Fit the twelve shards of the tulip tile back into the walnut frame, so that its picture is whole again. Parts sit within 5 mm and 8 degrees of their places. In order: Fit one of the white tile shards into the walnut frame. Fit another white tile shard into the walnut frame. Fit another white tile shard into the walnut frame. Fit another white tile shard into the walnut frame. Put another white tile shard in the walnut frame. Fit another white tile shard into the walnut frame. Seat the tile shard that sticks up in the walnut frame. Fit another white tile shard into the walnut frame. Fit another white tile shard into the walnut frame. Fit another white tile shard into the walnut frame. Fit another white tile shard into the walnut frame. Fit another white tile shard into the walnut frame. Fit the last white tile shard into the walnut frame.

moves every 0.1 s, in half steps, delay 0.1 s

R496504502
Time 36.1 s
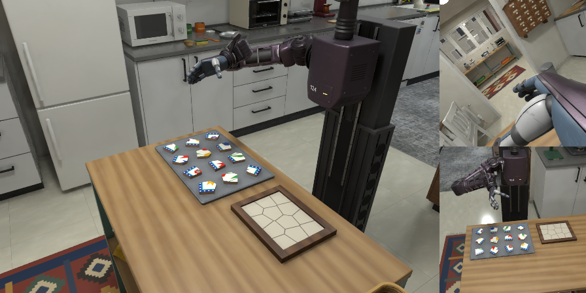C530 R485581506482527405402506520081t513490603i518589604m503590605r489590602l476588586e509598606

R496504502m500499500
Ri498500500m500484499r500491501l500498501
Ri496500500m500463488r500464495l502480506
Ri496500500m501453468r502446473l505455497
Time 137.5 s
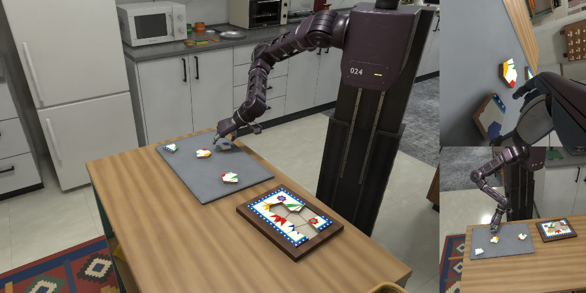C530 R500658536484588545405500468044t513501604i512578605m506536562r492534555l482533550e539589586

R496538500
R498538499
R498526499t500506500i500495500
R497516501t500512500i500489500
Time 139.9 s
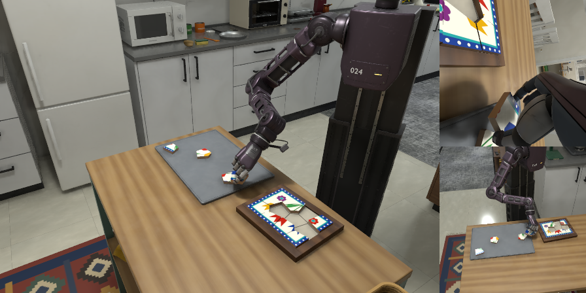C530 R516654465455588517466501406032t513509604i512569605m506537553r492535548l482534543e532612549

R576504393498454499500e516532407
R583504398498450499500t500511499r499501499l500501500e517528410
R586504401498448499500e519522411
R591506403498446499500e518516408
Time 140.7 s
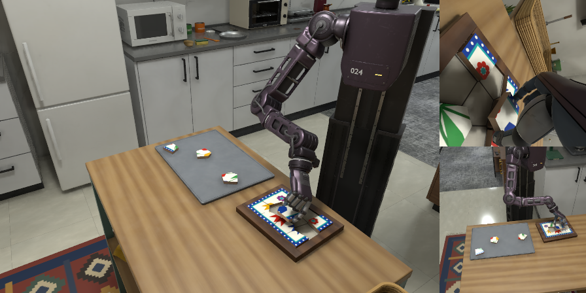C530 R550655425455588483537501407032t513509604i512569605m506537553r491536547l481535543e535616518

R541512463499468497500
R520510482498482499500
hold
hold
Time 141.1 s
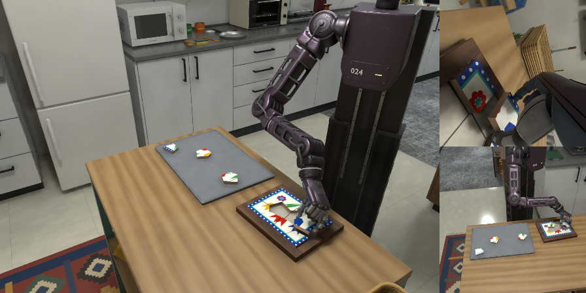C530 R556657419458587476550500414032t513509604i512569605m506537553r491536547l481535543e535615513

hold
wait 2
R500502504
hold
hold
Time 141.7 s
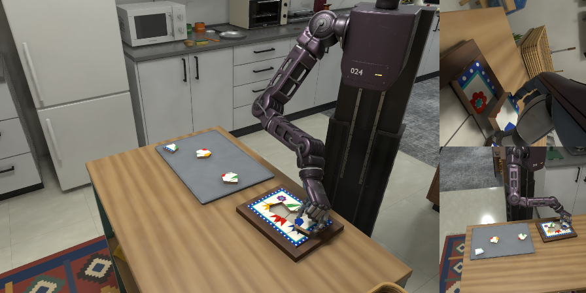C530 R556657420458588476550500413032t513509604i512569605m506537553r491536547l481535543e535615514

hold
R499508502
R501514503
R501514503
R499510502500502500500
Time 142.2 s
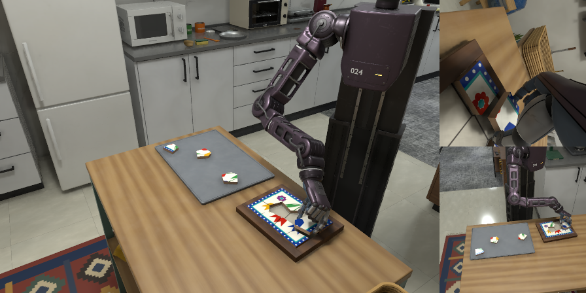C530 R557658420458588476550500413032t513509604i512569605m506537553r491536547l481535543e536615514

R497514501
R497518501
R499514502
hold
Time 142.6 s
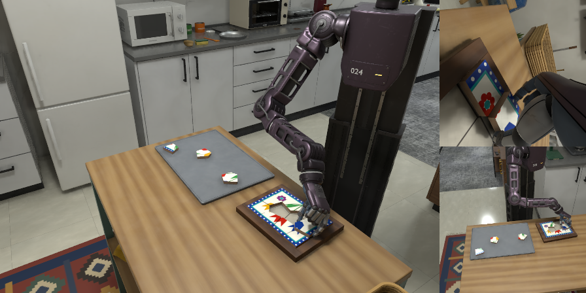C530 R557661420458588476549500413032t513509604i512569605m506537553r491536547l481535543e537616514

hold
hold
R497502501502498501500
Rt499508500i501492500
R496500500t500503500i501497500
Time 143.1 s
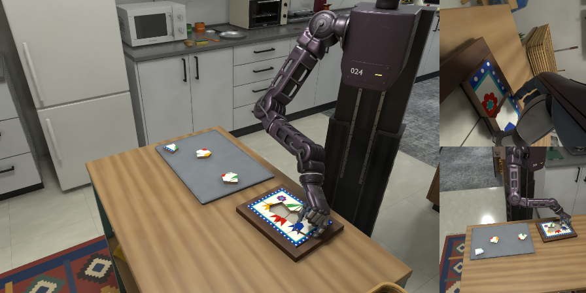C530 R557661420458588477550501413032t513509604i513569605m506537553r491536547l481535543e537616513

Rt500499500i500501500
R497498501t501497500i500503500
Rt500495500i499505500
R499498502
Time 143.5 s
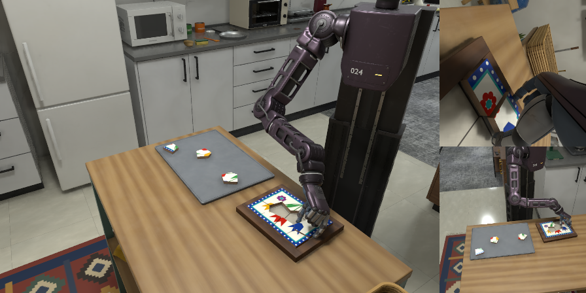C530 R556661419458588477550501413037t513506605i513572605m506537553r491536547l481535543e537615513

R498494504m500499503r500500502l500498502
R496480505500502500500t500499500m500500505r500499503l500499502
R489468506500506500500t500497500i501503500m500500506r500499506l501498504
R464470520498524499500m500500505
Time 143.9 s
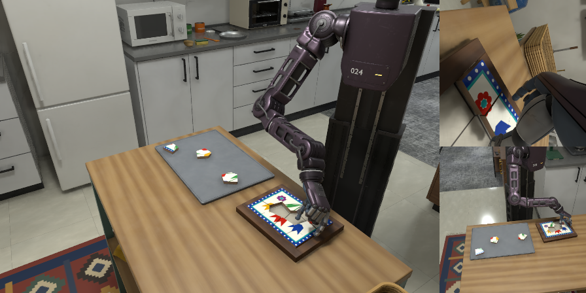C530 R556657420457588477549501413041t513503605i512576605m506537558r491535550l481534545e535615514

R438482535498542499500m500500504
R414492551500558500500i500501500m500500503r500500502l500500501
R401496563500564500500l500500501
R393500571500568500500r500500502l500500501e508510529
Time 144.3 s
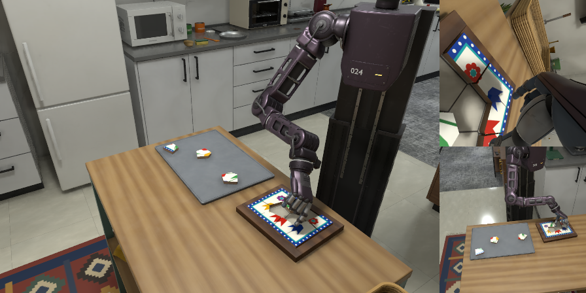C530 R540653429453588493515500401044t513500604i513578605m506537562r491534554l482533548e536617522

R391502577500568500500l500500501
R393502584500566500500l500500501
R396504591500564500500r500499501l501500501
R403504595502560501500l501500501
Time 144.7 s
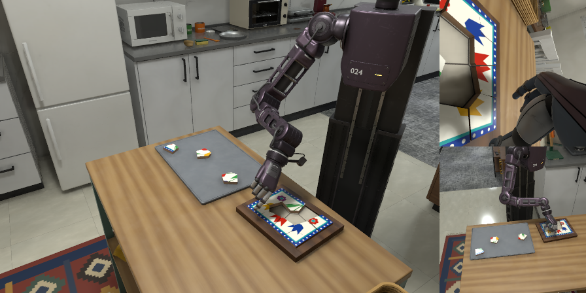C530 R517653448456588516466500406044t513500604i513578605m506537562r491534556l482533549e534616531

R408504592502556501500e522512526
R416504591499554502500e574544515
R423506594500552500500e610560500
R427510606502554501500e616556487
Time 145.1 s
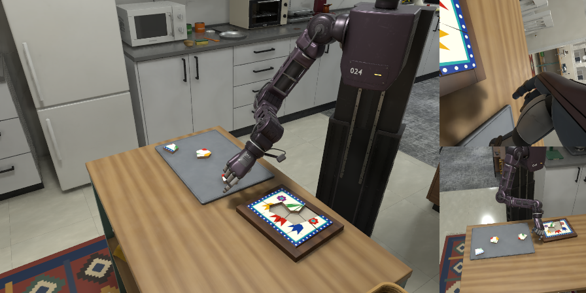C530 R503653465463588529437499422044t513500604i513578605m506537562r491533556l482533550e545622538

R430510614504556502500e596540476
R431512623504560502500e582530469
R435512627502562501500e565520462
R442514627502564501500e550514456
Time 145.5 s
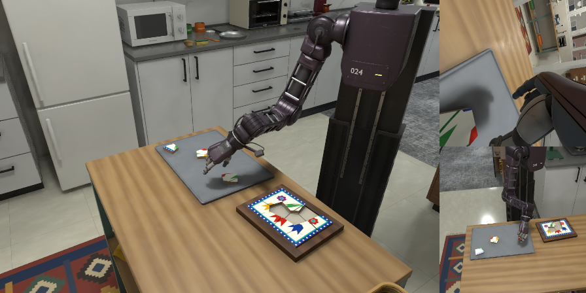C530 R490654489478588542412500453044t513500604i513578605m506537562r491533556l482533550e559628534

R450514629502566501500e537510450
R457514623502564501500e524506447
R465512613503560499500e512500449
R475514593503552499500e507498451
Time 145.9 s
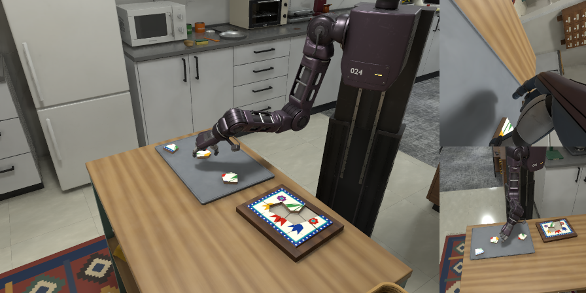C530 R482655514498588547400500496044t513500604i513578605m506537562r491533556l482533550e562629526

R483518569502540501500e508498454
R490518541502526501500e511498463
Re512500477
R497506503
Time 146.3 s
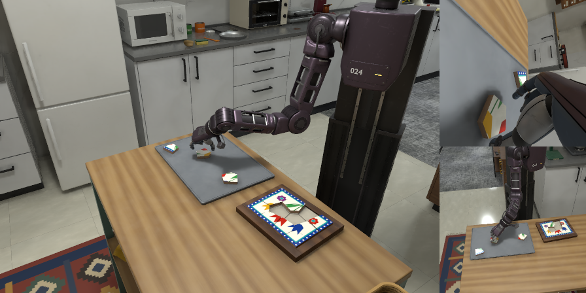C530 R480657523508588547401500516044t513500604i513578605m506537562r491533556l482533550e561628521

hold
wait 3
R496506498
hold
hold
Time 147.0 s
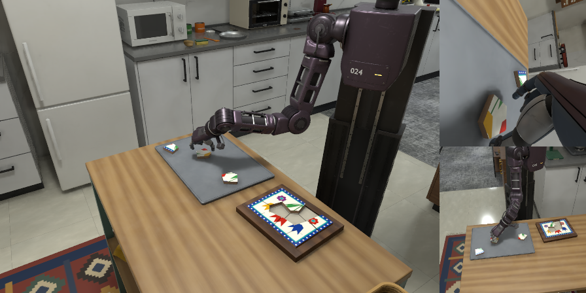C530 R480658523507588548401500516044t513500604i513578605m506537562r491533556l482533550e561628520

hold
R497518501e521502480
R497534501498500499500e525500471
R498536499
R498526499t500506500i500494500
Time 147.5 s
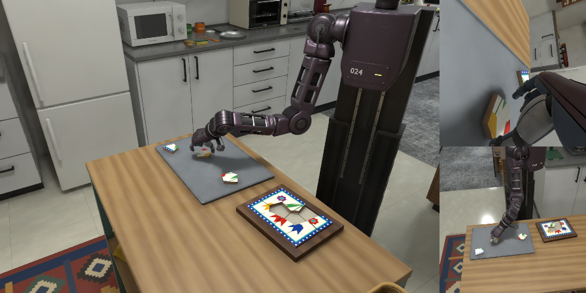C530 R480661523508588547401500516044t513500604i513578605m506537562r491533556l482533550e562627518

R497516501t500512500i500488500
Ri500489500
R497504501t500510500i500489500
Rt499500500i500498500r500500499
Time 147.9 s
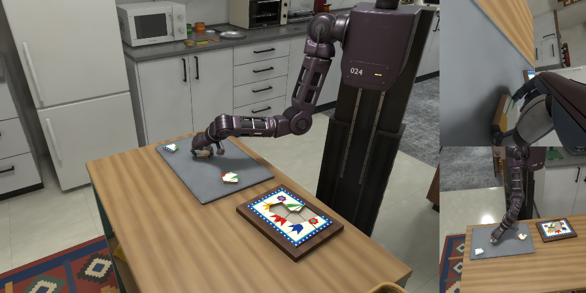C530 R480663523508588547401500516032t513508605i513569606m506537562r491533556l482533550e562627518

Rt500505500i500494500m500500498r500500498l500500499
R497502501t501508499i501492499m500500497r500500497l500500498
R498486499t501510499i501490499l501500498
R499472497500494500500t501511499i501490499m500500497r500500497l501500498
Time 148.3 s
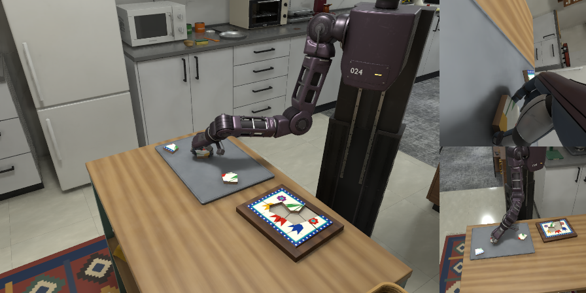C530 R480663523508588547401500516032t513509605i513568606m506537560r491533554l482533548e562627518

R503468482500478500500t500511499i500490499l501501498
R511474468500462500500m500500497r500500498l500500498
R516484455500448500500r500500498l500500498
R519492447500438500500
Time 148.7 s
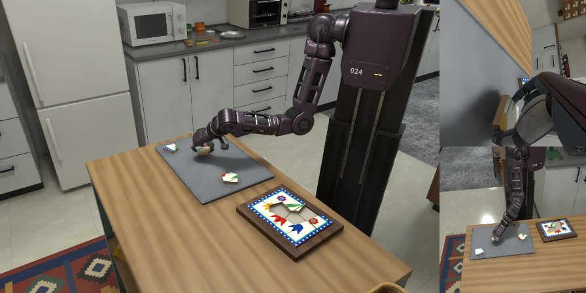C530 R481657518499588548400500498031t513509604i512568605m506537557r492533551l482533546e567629520

R521498444500434500500i501489499m500500498r500500498l500501498
R523500443500434500500
R523498443500436500500e520504562
R523498443500434500500m500501498r500501499l500501499e496496589
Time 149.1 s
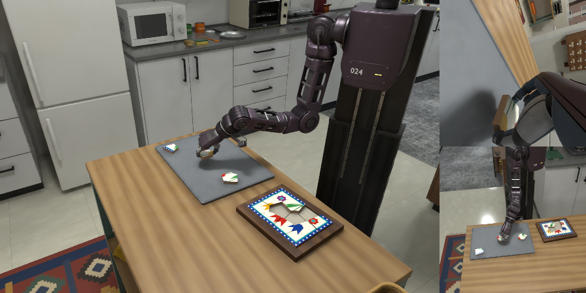C530 R486655506478588543411500455031t513509604i512568605m506537555r492533549l482534544e571630531

R525500443500434500500e472486607
R530502443499434497500e462478599
R534504443499436497500e464478572
R535502441499434497500r500501499e469480550
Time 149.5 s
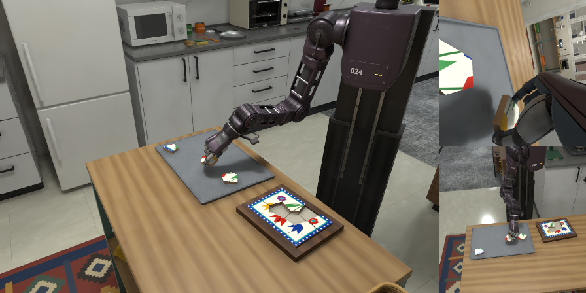C530 R491654494462587530439500421032t513509604i512568605m506538553r492534548l482535543e563626550

R535502441498434499500e465480538
R534502443498434499500
R536502443498436499500
R538502444501434498500
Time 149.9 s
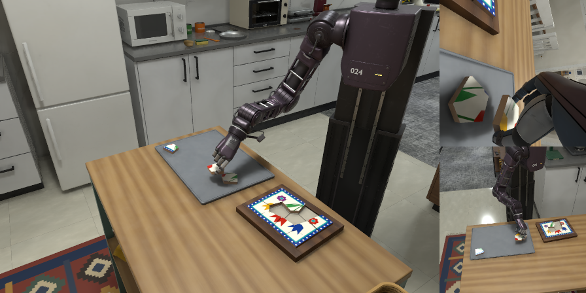C530 R499654482453587510480500402032t513509604i512568605m506538553r492535548l482535543e554621558

R540504445500434500500
R539504447498434499500
R540504449499434497500
R542504450501434498500e440474473
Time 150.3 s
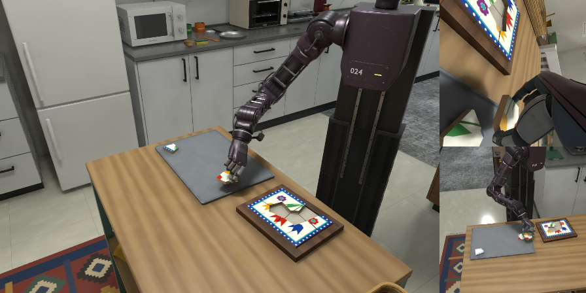C530 R509654468454588485531500405032t513509604i512568605m506538553r492535548l482535543e540613560

R541506452500434500500e449480462
R544506451498434499500t499510499r500501499e454486453
R545504453499434497500e460490445
R544504455501434498500
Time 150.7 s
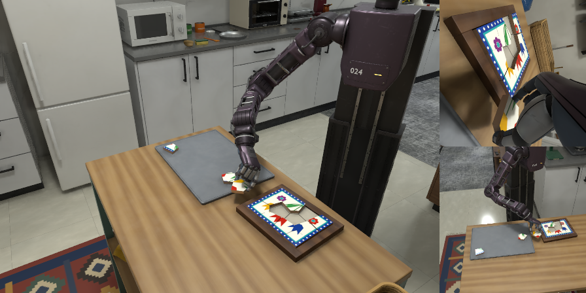C530 R519654458465588467569500428032t512509604i512568605m506538553r492536547l482535543e530609553

R543506459500434500500
R544506460500434500500
R546506462500436500500
R545506464500436500500
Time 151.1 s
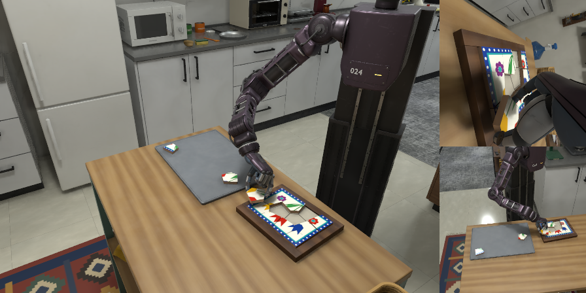C530 R528655450480588456592500460032t512509604i512568605m506538553r492536547l482535543e526609540

R543506470501438498500
R539506473501442498500e490492418
R530510480500456500500e487484432
R519512486500470500500e489484448
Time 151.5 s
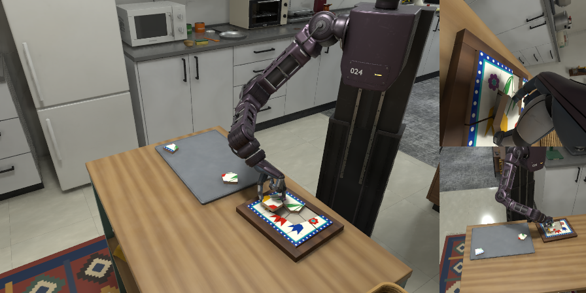C530 R537656443500588452600500500032t512509604i512568605m506538553r492536547l482535543e524607526

R509508493500484500500e496492466
R503504499
hold
hold
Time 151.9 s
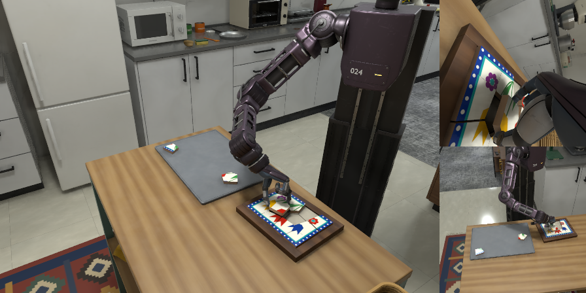C530 R540657442505588452599500511032t512509604i512568605m506538553r492536547l482535543e523606523

hold
hold
R498502504
hold
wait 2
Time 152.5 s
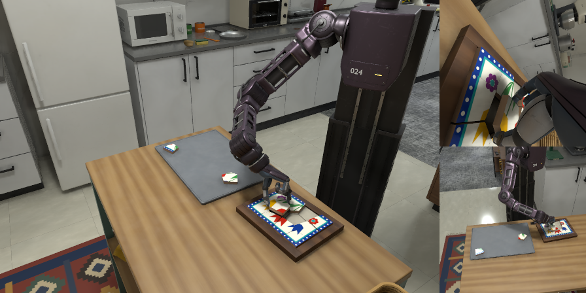C530 R540657442505588452599500510032t512509604i512568605m506538553r492536547l482535543e523606523

R500508504493498497500
R501512509488496497500
R499514508490498498500
R500510504494498498500
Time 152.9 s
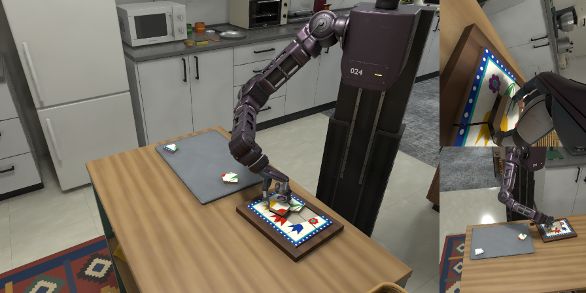C530 R540658443506585448599500512032t512509604i512568605m506538553r492536547l482535543e524607525

R500510500
hold
R497506501
R497504503
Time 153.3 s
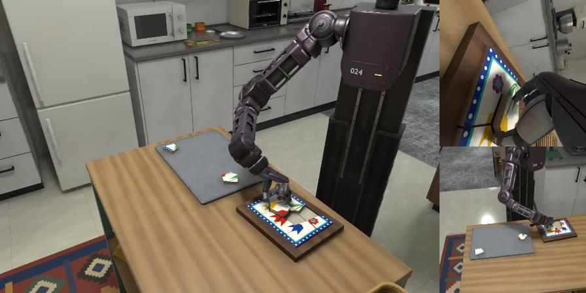C530 R540659443507584447599499512032t512509604i512568605m506538553r492536547l482535543e524608525

hold
Rt501511500
hold
R498504504502502501500
R498504504502504501500
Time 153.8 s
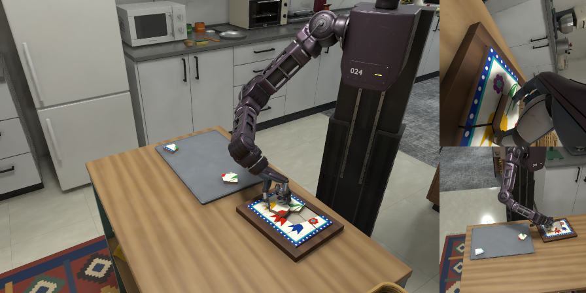C530 R540659443507585447599499512032t512509605i512568605m506538553r492536547l482535543e524608525

R498504504t500505500i500495500
Rt500500499i500499500
Rt500498500i500502500
Rt500496500i500504500
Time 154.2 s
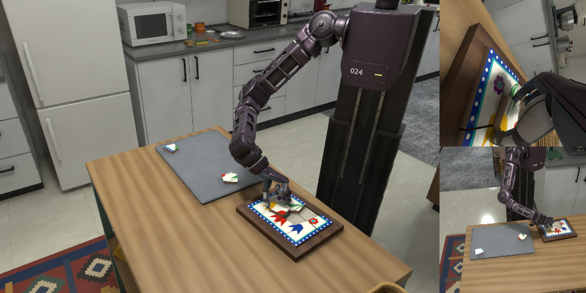C530 R540660443506585448599499510034t512507604i512569606m506538553r492536547l482535543e524608526

Rt500495500i500505500
Rt500497500i500505500m500499504r500498502l500500502
Rm500498506r500498505l500500503
Rm500498506r500499504l500499503
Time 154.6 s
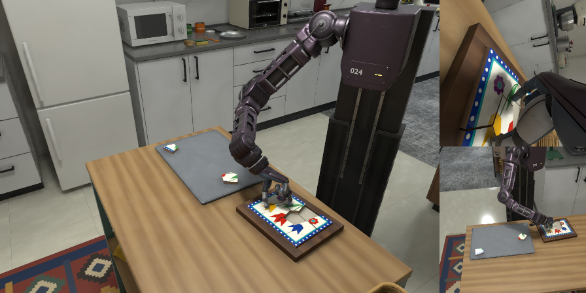C530 R540659443506585448599499510040t512503605i512575606m506536557r492534550l481535545e524608526

Rm500500505r500500503l501498504
Rm500501504r500500502l500499502
hold
Rr500500502l500500501
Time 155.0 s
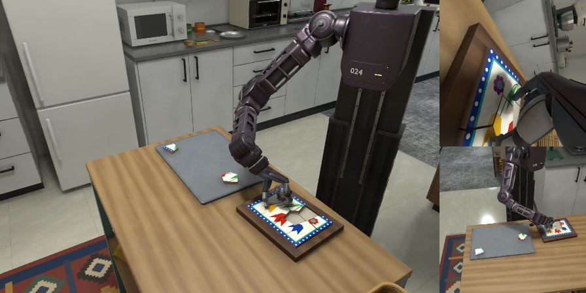C530 R540659443506585448599499510040t512503605i512575606m506537562r492534553l482533548e524608526

hold
R497500503r500500502l500500501
R497486503502504501500r500500502l500500501
R494470504504510500500t500498500i500502500
R487470510509526499500l501499501
R481480516513542499500
